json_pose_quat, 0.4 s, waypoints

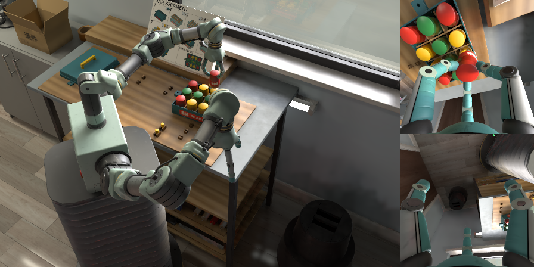R 377 -318 1274, 0 0 -100, 0 100 0, 142, tips 0 -82 147, 71 41 147, -71 41 147. L 595 350 1070, -1 0 -100, 64 77 0, 38, tips 0 27 146, 24 -13 146, -23 -13 146. Base. Camera 37 -1173 2340, 21 66 -72, 95 -32 -2
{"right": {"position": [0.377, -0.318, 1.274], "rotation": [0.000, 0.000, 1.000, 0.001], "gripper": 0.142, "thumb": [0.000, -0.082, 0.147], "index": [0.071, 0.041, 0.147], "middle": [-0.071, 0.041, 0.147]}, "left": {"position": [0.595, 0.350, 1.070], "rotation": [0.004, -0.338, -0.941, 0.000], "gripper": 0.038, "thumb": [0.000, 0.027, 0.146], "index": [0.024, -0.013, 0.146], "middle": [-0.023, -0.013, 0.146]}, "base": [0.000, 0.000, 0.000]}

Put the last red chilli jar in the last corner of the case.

{"right": {"position": [0.377, -0.320, 1.274], "rotation": [0.001, 0.000, 1.000, 0.001]}, "left": {"position": [0.635, 0.294, 1.062], "rotation": [0.001, -0.336, -0.942, 0.000], "gripper": 0.023, "thumb": [0.000, 0.011, 0.139], "index": [0.003, -0.002, 0.135], "middle": [-0.003, -0.002, 0.136]}}
